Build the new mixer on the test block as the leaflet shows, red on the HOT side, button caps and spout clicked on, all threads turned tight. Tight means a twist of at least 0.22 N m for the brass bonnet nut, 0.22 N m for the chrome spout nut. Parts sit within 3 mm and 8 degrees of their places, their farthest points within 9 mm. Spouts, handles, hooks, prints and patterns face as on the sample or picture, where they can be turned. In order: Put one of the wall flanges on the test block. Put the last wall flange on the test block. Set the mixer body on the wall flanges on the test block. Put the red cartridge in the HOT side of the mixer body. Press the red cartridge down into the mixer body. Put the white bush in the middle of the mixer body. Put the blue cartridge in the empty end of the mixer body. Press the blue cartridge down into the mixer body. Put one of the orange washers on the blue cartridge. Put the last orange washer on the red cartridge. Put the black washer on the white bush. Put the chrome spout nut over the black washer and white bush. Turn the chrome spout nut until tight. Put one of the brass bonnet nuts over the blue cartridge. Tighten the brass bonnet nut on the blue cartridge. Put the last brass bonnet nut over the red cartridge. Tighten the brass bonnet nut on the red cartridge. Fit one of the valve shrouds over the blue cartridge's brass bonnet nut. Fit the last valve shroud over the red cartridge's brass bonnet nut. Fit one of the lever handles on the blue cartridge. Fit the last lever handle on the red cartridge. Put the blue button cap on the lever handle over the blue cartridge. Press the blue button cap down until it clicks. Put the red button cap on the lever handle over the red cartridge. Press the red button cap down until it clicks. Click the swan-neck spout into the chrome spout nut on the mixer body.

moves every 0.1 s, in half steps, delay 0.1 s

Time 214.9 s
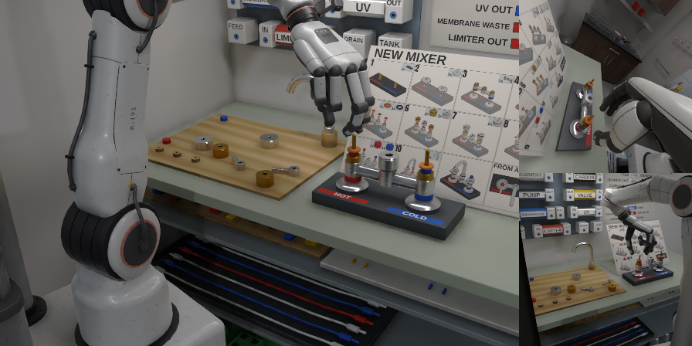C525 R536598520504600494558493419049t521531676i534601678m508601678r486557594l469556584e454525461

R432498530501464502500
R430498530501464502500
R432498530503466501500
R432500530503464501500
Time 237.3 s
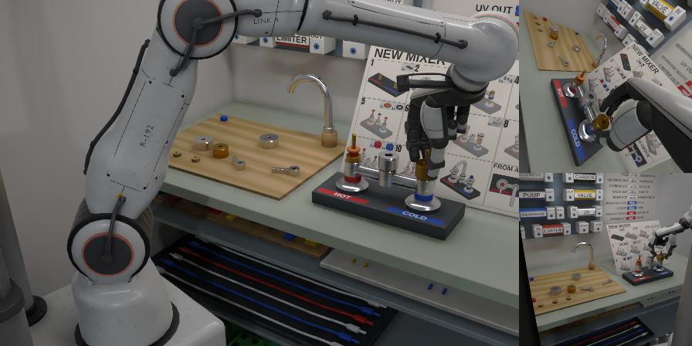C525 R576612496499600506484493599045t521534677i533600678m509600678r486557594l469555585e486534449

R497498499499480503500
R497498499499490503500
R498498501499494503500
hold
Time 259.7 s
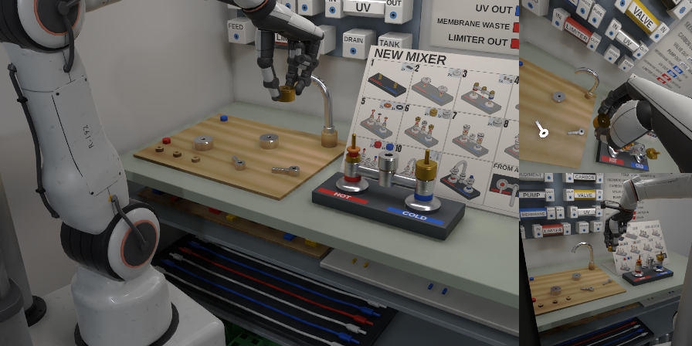C525 R518590541501600502569498572029t522539676i535590678m509590678r485561579l469559572e434524432

R564498445501472497500
R564500445501472497500
R568500444499470498500
R565500447498472501500
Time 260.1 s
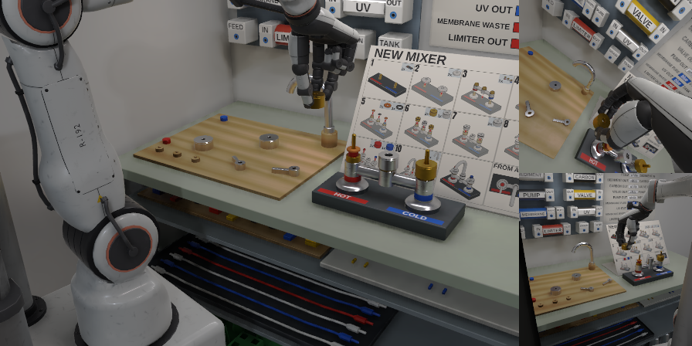C525 R532590529501600503551497586029t522539676i535590678m509590678r485561579l469559572e434523438

R558500451498474501500
R550500457499476498500
R539498467499482498500
R527498478498488501500
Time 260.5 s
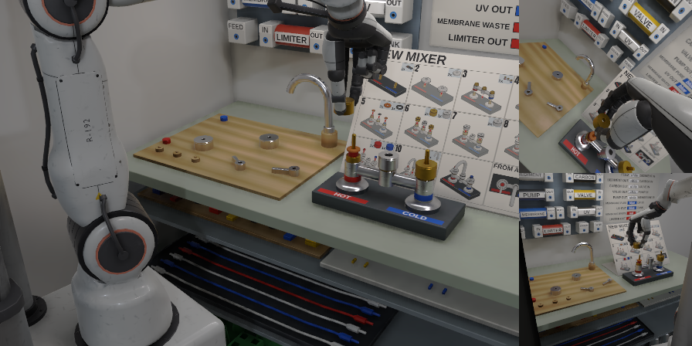C525 R544589520500600503536497593029t522539676i535590678m509590678r485561579l469559572e442523443

R515500486498494501500
R507500492500496500500
R504498496
hold
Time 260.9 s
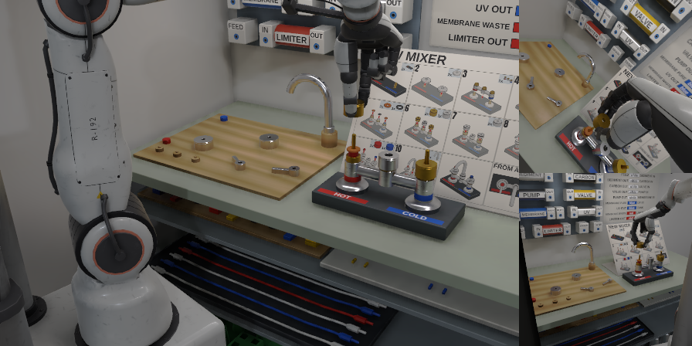C525 R546589518499600503532497595029t522539676i535590678m509590678r485561579l469559572e445523444

R499500498
hold
hold
hold
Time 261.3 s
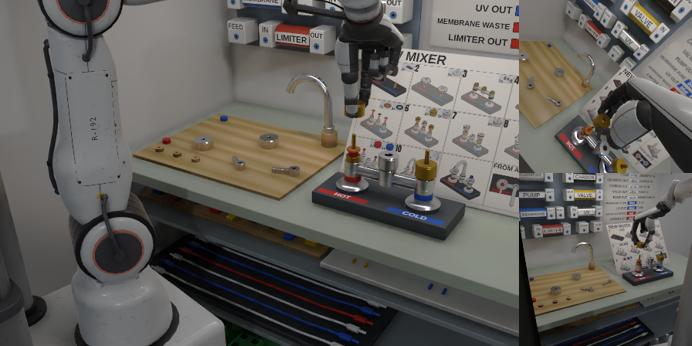C525 R546590518499600503532497595029t521540676i535589678m508590678r485561579l469559572e445523444

Rt503530490i496483494
R500500500
R499508498
R499520498
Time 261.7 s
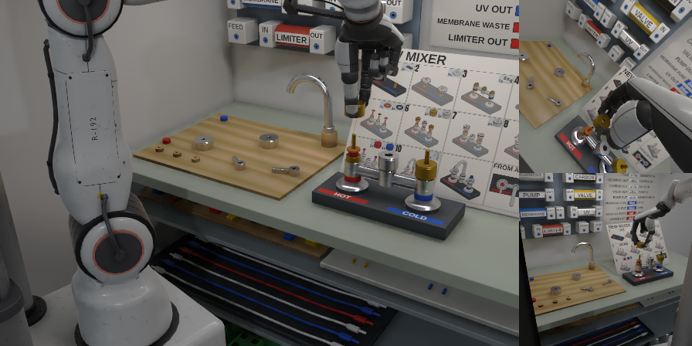C525 R546590518499600503532497595029t521540676i534589678m508590678r485561579l469559572e445523444

R499536498
R498546496502498499500
R499546498
R499544498
